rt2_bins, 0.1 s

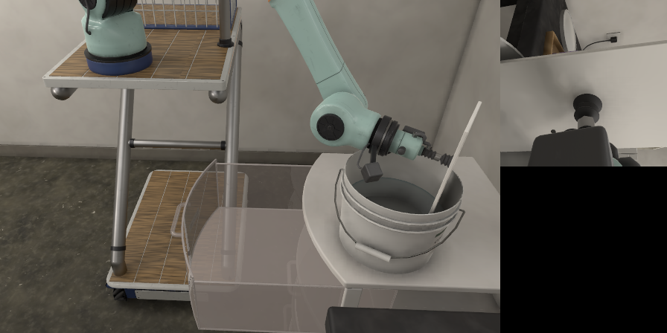R 750 639 393, 44 89 -12, -1 14 99, 0. Camera 1288 336 769, -81 -3 -59, -4 100 0

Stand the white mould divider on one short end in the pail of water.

0 128 128 127 128 128 128 0
